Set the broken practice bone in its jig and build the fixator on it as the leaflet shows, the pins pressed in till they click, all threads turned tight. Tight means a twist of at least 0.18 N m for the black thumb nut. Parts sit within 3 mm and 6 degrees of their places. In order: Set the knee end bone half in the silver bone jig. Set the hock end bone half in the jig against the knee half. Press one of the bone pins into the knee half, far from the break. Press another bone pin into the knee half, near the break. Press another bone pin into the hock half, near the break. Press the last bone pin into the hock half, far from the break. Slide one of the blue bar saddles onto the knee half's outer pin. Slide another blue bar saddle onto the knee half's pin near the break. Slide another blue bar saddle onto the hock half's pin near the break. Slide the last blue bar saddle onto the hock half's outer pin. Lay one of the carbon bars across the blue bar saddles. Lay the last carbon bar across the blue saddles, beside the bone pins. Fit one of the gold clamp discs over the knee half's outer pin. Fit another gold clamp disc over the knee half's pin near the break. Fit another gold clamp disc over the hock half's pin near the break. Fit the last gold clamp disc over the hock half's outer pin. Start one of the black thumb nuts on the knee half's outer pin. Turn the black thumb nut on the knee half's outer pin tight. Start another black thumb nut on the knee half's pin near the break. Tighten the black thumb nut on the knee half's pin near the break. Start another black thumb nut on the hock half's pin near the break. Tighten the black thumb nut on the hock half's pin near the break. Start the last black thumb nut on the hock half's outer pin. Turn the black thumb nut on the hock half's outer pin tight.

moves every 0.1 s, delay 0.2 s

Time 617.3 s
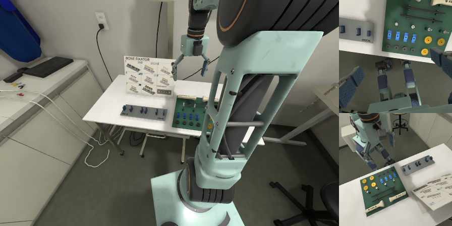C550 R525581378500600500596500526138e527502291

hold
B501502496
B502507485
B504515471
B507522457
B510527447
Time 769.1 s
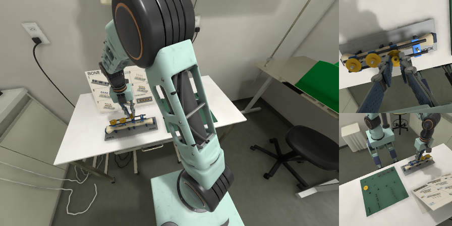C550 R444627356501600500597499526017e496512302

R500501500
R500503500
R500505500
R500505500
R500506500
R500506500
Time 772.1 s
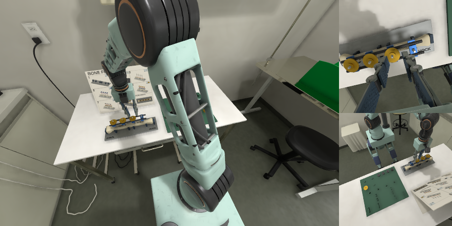C550 R450624358501600500597499526032e501510300

R548510514
R549511514
R548511513
R548510513
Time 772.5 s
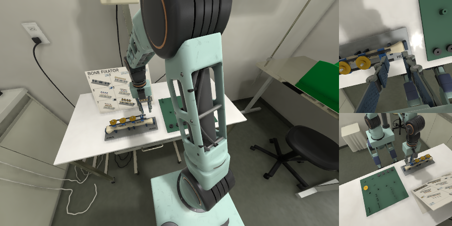C550 R471626364500600500597500526032e508508301

R548510513
R548510514
R549511514
R548510513
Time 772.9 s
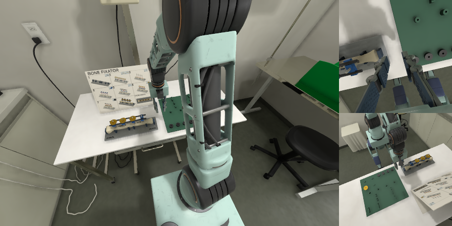C550 R492631370500600500597500526032e514508304

R548510513
R548510514
R548510514
R548511514
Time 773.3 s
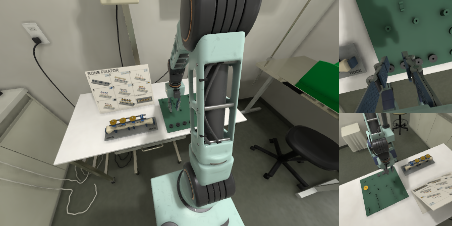C550 R513635376500600500597500526032e520510310

R548511513
R549510514
R548510514
R548510513
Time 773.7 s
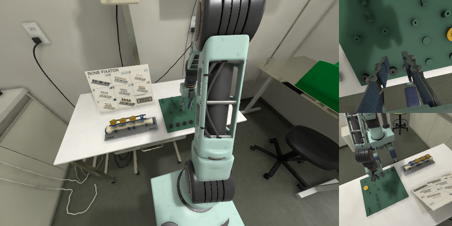C550 R534640382500600500597500526032e528514317

R549511513
R547510513
R541509512
R534507510
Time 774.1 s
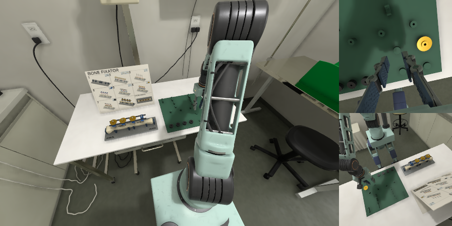C550 R555644388500600500597500526032e537520324

R523505506
R513503504
R506501502
hold
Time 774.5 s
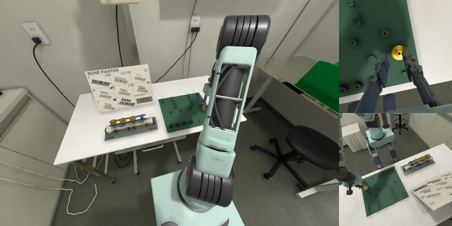C550 R568647392500600500597500526032e543524327

hold
hold
R500508500
R500515500
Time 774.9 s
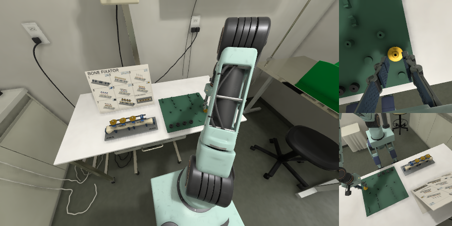C550 R569647392500600500597500526032e543524327

R500516500
R500512500
R500509500
R500506500
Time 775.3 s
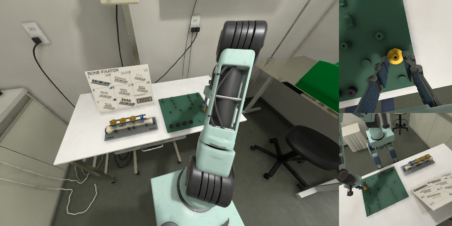C550 R569653392500600500597500526032e544527330

hold
R500501500
R500501500500500500490
R500501500500500500490
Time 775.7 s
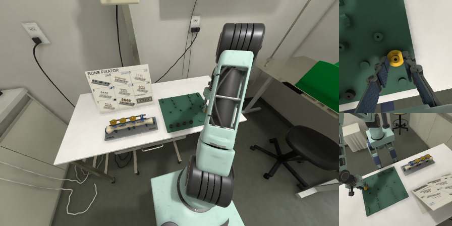C550 R569654393500600500597500526032e544528331

R500501500500500500490
R500501500500500499476
hold
hold
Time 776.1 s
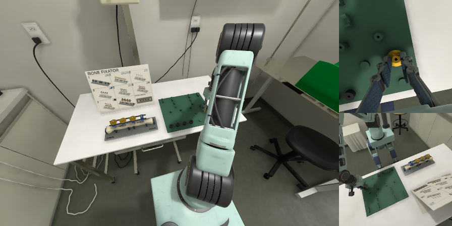C550 R569655393500600500597500526020e544528331

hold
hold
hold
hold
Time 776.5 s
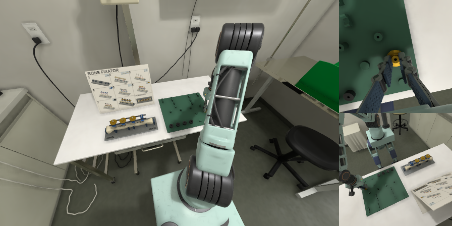C550 R569655393501600500597499526017e544528331

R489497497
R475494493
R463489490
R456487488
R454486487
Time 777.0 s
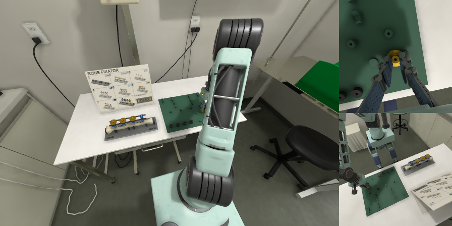C550 R559652390501600501597499526018e538523327

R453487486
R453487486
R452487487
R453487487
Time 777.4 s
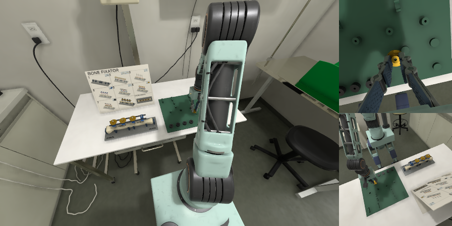C550 R539646384502600501597498526017e528516320

R454487487
R454486487
R454487487
R453487487
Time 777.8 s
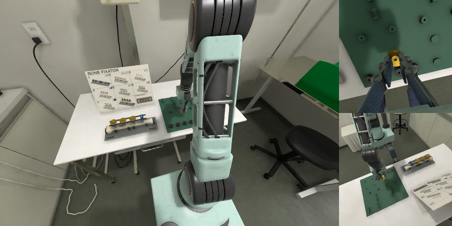C550 R519640378502600501597498526017e520512312

R452487487
R453487487
R453487487
R453487486
